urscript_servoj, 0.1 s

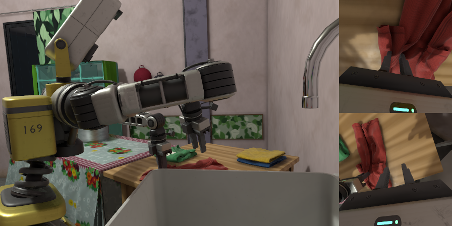R joints 104 44 -105 114 -97 68 73, 459 -127 152, 30 14 -95, 0 -99 -14, 33. L joints 70 30 -86 102 66 -86 -108, 433 88 24, 10 0 -99, 1 -100 0, 23. Torso joints 307. Base. Camera -169 -877 400, 56 82 -12, 82 -56 -5
servoj([1.8100, 0.7594, -1.8279, 1.9827, -1.6913, 1.1847, 1.2756]) # right
rq_move(177) # right
servoj([1.2244, 0.5232, -1.5060, 1.7721, 1.1577, -1.4933, -1.8832]) # left
rq_move(202) # left
set_torso([0.307])
set_base([0.000, 0.000, 0.0000])

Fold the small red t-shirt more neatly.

servoj([1.2241, 0.5287, -1.5055, 1.7745, 1.1581, -1.4922, -1.8863]) # left
rq_move(212) # left
set_base([0.000, 0.000, 0.0001])
